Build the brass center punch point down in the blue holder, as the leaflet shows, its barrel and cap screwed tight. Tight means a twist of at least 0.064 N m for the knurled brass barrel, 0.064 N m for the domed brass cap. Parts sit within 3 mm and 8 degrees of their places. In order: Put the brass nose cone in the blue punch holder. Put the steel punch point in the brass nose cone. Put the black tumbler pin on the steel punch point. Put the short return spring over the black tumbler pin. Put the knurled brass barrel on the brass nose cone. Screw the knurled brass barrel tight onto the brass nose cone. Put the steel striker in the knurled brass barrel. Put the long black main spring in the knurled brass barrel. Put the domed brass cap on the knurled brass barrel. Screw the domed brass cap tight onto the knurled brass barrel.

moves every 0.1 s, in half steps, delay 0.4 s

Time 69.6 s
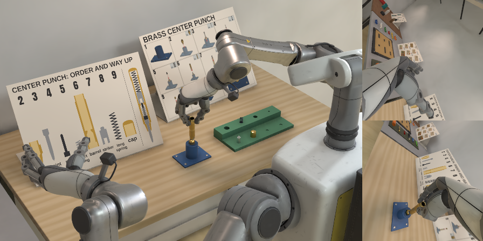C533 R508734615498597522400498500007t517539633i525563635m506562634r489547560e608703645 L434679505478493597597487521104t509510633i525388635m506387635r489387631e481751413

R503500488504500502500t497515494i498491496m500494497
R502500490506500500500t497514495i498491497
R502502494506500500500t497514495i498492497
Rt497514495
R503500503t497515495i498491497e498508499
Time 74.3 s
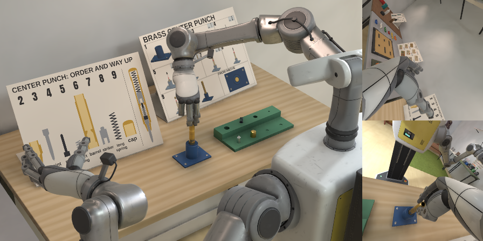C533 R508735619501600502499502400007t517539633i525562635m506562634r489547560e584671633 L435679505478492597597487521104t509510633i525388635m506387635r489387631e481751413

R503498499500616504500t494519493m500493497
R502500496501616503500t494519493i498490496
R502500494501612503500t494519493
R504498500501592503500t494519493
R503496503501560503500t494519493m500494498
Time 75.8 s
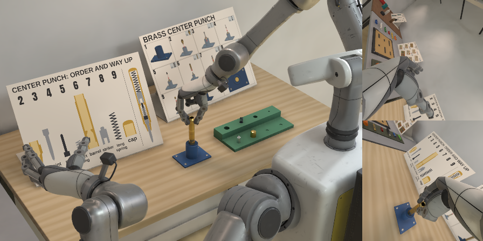C533 R508735618500600500403500526008t517538633i526562634m507562634r489547560e596626610 L434679505478492597597487521104t509510633i525388635m506387635r489387631e481751413

R503500499499462502500t500498500i500503500m500503500
R502500501497430501500t500497500i500503500m500504500
R503500503498402499500m500503500
R504498510499388502500t500499500m500501500
R503498508499384502500
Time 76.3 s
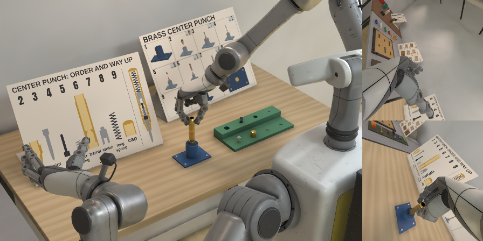C533 R508735618501600500401501516012t516536633i526565635m507564635r489547560e598628613 L434679504478492597597487521104t509510633i525388635m506387635r489387631e481751413

R502498501497384501500m500501500r500498504
R499498497498384499500t500499500i500501500m500502500r500498505
R499498497498384499500r500498505
R501500498498386499500r500499503
R501500498499386497500t500499501r500499504e382528455
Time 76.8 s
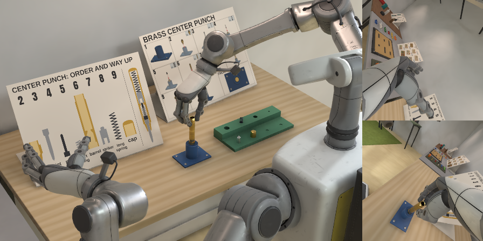C533 R508736619500600501426501433017t516534633i526568635m507567635r489547560e608659638 L435679505478493597597487521104t509510633i525388635m506387635r489387631e481751413

R501498498501384498500i500501501r500499504
R500496496501384498500m500500501r500499504e391504435
R502498496502384496500
R502498496503384497500r500500502
R502498494503384497500e440466436
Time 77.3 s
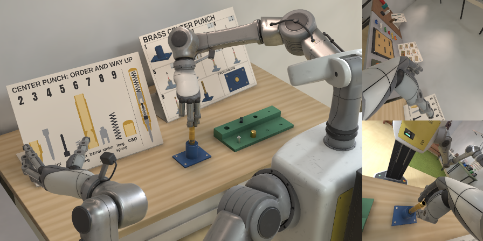C533 R507736619499600500520500402020t516532634i526568635m507569635r489544567e585673635 L434679505478493597597487521104t509510633i525388635m506387635r489387631e481751413

R502498494503386499500e454444438
R502496496503386499500e471430440
R503496497503384499500
R505496498503384499500
R505498498502384501500
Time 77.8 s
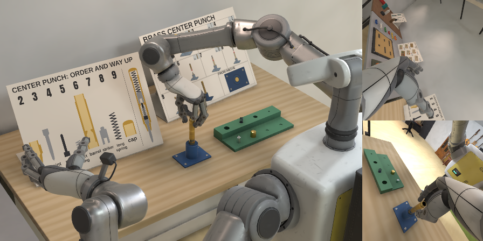C533 R507736619499600499594500467021t515532634i526569636m507569636r489544571e565670620 L434679505478493597597487521104t509510633i525388635m506387635r489387631e481751413

R504496500502384501500e534440492
R505496498502384501500
R505496498502386501500e559464525
R505496498502386501500
R504498500502384501500
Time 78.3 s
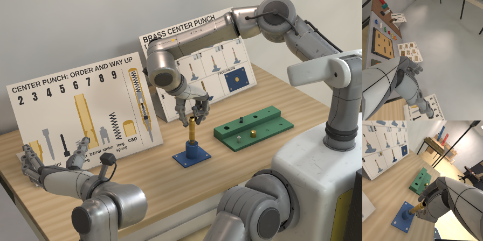C533 R507736618500600499577501564021t515532634i526569636m507569636r489544571e565654612 L434679505478492597597487521104t509510633i525388635m506387635r489387631e481751413

R504498500500384500500
R504498500499386502500e596504555
R504498500499386502500
R504496500499386502500
R506498500497394501500
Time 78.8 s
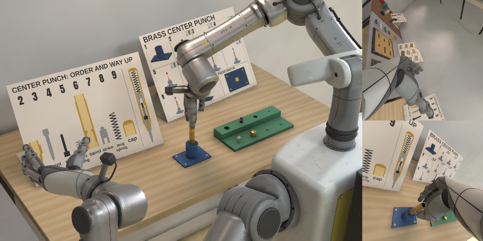C533 R508736618501600500484500599021t515532634i526569636m507569636r489544571e581644618 L435679505478492597597487521104t509510633i525388635m506387635r489387631e481751413

R506498500497402503500
R504498502497416503500
R499498502497434503500
R499500502497450503500e524602540
R502500501498472504500e517586531
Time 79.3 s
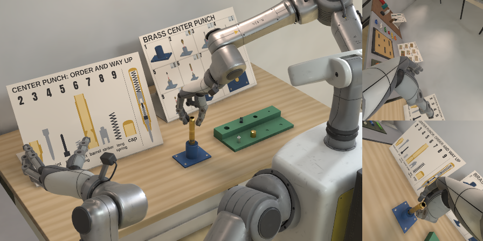C533 R508736618502600500409502541021t515532634i526569636m507569636r489544571e605650633 L435679505478492597597487521104t509510633i525388635m506387635r489387631e481751413

R506500502
hold
hold
hold
hold
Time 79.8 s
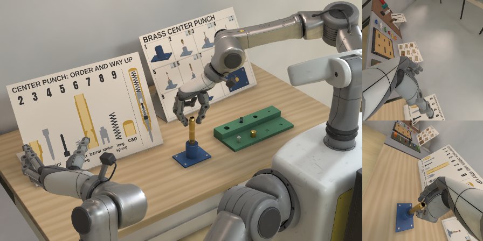C533 R508736619500600500400500496021t515532634i526569636m507569636r489544571e615671643 L434679505478493597597487521104t509510633i525388635m506387635r489387631e481751413

R502500501
hold
R503500499
hold
hold
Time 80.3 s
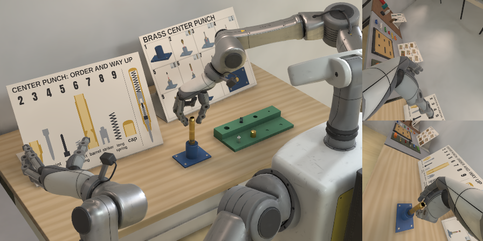C533 R508736619500600500400500496021t515532634i526569636m507569636r489544571e615671643 L434679505478493597597487521104t509510633i525388635m506387635r489387631e481751413

Ri500499500m500499500
Rt501504500i500495500m500495500
Rt501505500i500494500m500494500
R503498499500502500500t501505500i500494500m500494500
Rt501504500
Rt501509497i499495498m500496498r500500499
R504498500500504500500t502517494i498491496m500493496r500500497
R504498500500514500500t501513495i498493497m500495497
R503498499500526500500t501512497i498492498m500495498r500500497
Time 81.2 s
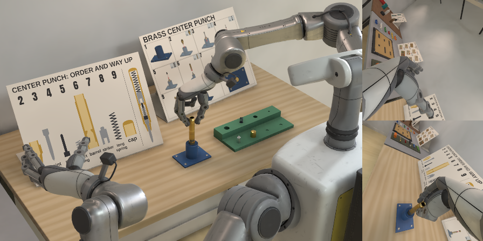C533 R508736619500600500400500497012t516536634i526564636m507564636r489544571e615671643 L434679505478493597597487521104t509510633i525388635m506387635r489387631e481751413

R502498496500552500500t501512497i498491498r500500497
R502498494500578500500t501513496i499491497m499494498r500500497
R503498497501596498500t501514495r500500497
R503498499501606498500t501513496r500501497
R500498500503614499500t501512496i498493498m500496498r500501497
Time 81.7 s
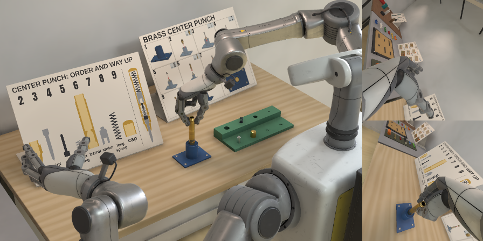C533 R508736619500600500400500507008t517538634i525563635m507561635r489544568e614668642 L435679505478493597597487521104t509510633i525388635m506387635r489387631e481751413

R501498498504616500500t500510497i498494498r500501497e389468443
R501498498503616497500t500510497m500497499
R501498498503616497500t500509497m500498499r500501498
R501498498502618496500t500509497
R501498498501616498500t500508498i499494498r500502499
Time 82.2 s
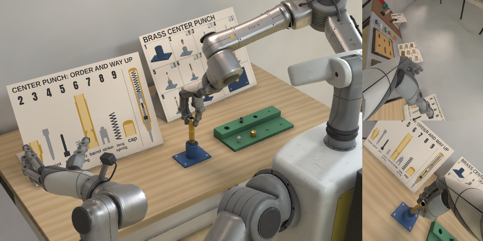C533 R508736618500600498439501579007t516538634i526563635m506560635r489544563e598654633 L434679505478493597597487521104t509510633i525388635m506387635r489387631e481751413

R503500499501616498500t500509497e423528457
R504500500501616498500t500510497m500497499e429510447
R503498499499616497500t500510497e437506448
R500498500498616499500t500510497i498493498e452524469
R499498502500616500500t500510497
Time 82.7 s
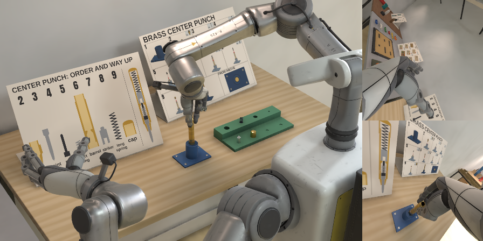C533 R507736618499600499538501592008t516538634i526563636m506561635r489546561e574655621 L434680505478493597597487521104t509510633i525388635m506387635r489387631e481751413

R503498503500616500500t500510497
R504500502497616501500t500510497
R504500500497616501500t500509497i499494498
R504498500497616501500t500509498
R504498502497616501500t499509498e556516552
